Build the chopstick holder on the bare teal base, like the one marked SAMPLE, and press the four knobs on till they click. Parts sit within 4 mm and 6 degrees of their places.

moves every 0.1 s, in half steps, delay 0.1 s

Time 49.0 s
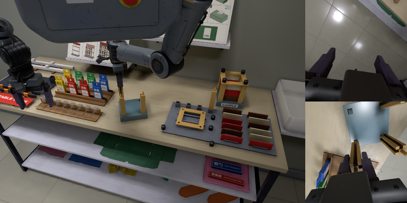C538 R455656488500600500520500402027e511588419 L388630411500600500599500512094e326522388

hold
hold
Re507500504
hold
R501500502e509502504
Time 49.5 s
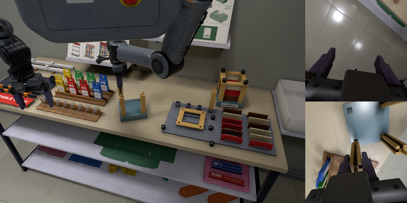C538 R455656488500600500520500402027e512588420 L388630411500600500599500512094e326522388

R498502501e507502504
R500510500
R500518500
R500526498
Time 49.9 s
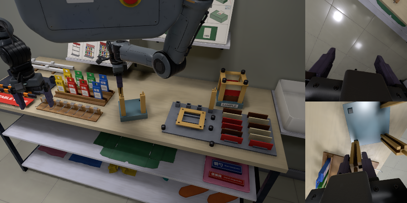C538 R455659488500600500520500402027e513588420 L388630411500600500599500512094e326522388

R500528500
R500532500
R500528500e499498506
R500514500e503500505
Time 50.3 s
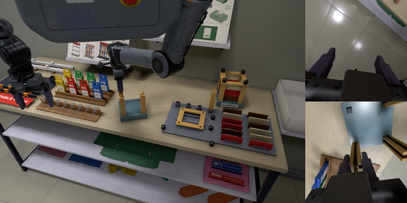C538 R455665488500600500520500402027e512588421 L388630411500600500599500512094e326522388

Re501502502
hold
R500500500500500500500
R500500500500500500510
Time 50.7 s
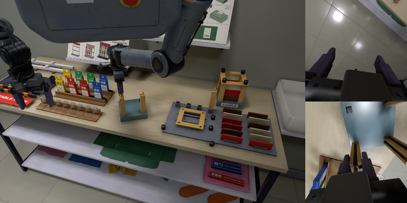C538 R455665488500600500520500402027e512588421 L388630411500600500599500512094e326522388

R500502500500500500500
hold
hold
hold
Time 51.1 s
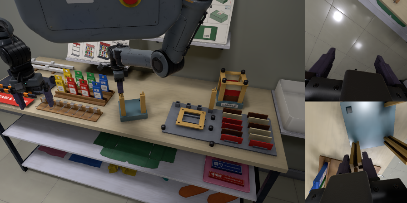C538 R455666488500600500520500402037e512588421 L388630411500600500599500512094e326522388

hold
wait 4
R500470500500500500503
R504442499
R528432496500504500500
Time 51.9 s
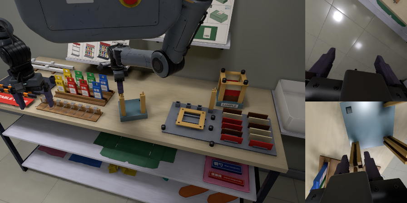C538 R455661488499600500520500402037e514589420 L388630411500600500599500512094e326522388

R557436493498506500500
R585460490498510500500
R601488490500512500500
R610500487500512500500
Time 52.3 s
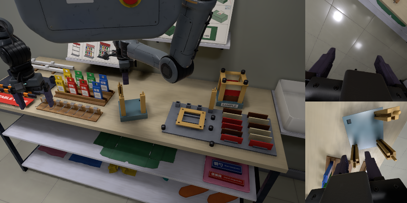C538 R469650486499600500514500401040e524592412 L388630411500600500599500512094e326522388

R610500487500512498500
R610498489500514498500
R608498487498514500500
R608500487498512500500
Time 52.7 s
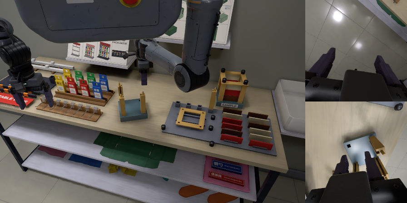C538 R494650484499600500504500400040e533593400 L388630411500600500599500512094e326522388

R608500489500512498500
R608498489500512498500
R608498487500512498500
R608500487500514500500
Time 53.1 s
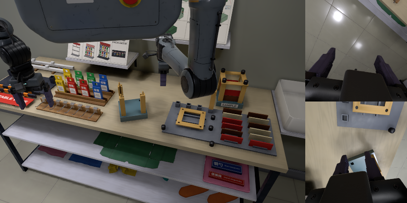C538 R518649481499600500495500400040e535592391 L388630411500600500599500512094e326522388

R608500489500514500500
R608498489500512498500
R608498489500512498500e482500498
R608498487499512498500e480500507
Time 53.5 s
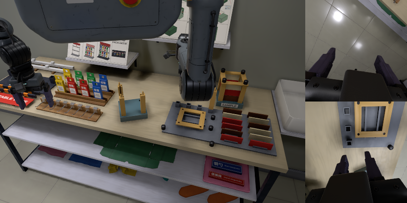C538 R542649478499600500485500401040e531592388 L388630411500600500599500512094e326522388

R608498489500512498500e488502518
R610498489500512500500
R604500488500512500500
R584498492500510498500
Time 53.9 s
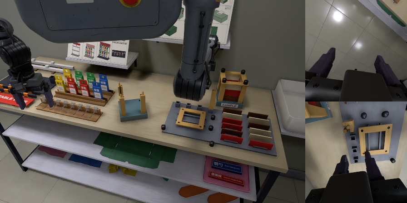C538 R568649475499600500475500403040e528593394 L388630411500600500599500512094e326522388

R561498494500508498500
R533498498
hold
hold
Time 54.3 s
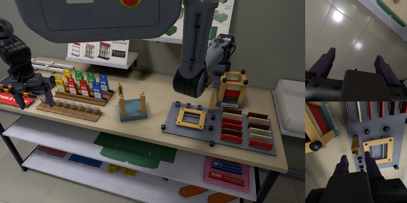C538 R577649474500600500471500404040e529593397 L388630411500600500599500512094e326522388

hold
R500520500
R498542500
R496552499
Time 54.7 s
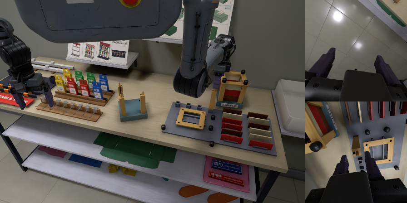C538 R577653474500600500471500404040e529593397 L388630411500600500599500512094e326522388

R498554500
R498550500
R498540500
R500522500
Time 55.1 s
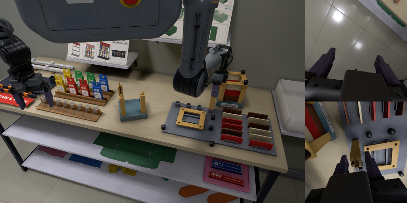C538 R576663474500600500471500404040e529593398 L388630411500600500599500512094e326522388

hold
hold
hold
R498500500500498500460
hold
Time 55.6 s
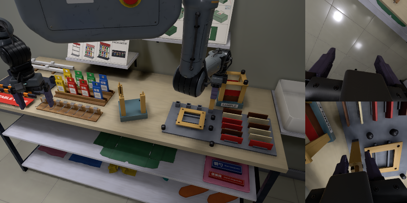C538 R576665474500600500471500404040e529593398 L388630411500600500599500512094e326522388

hold
hold
hold
hold
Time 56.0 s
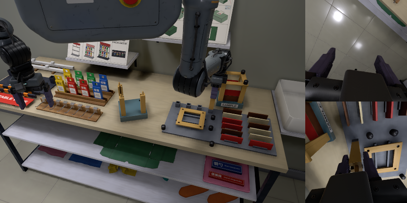C538 R576665474500600500472500404028e529593398 L388630411500600500599500512094e326522388

R500496500
R500474500
R500446500
R489426502498494500500
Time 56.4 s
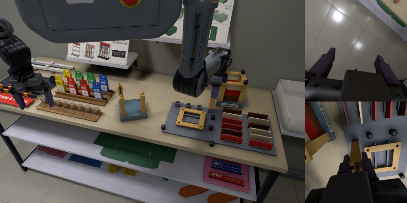C538 R576661474500600501472501404027e529593397 L388630411500600500599500512094e326522388

R474422504498484500500
R459452509500474500500
R448486512500468502500
R442502511500464502500
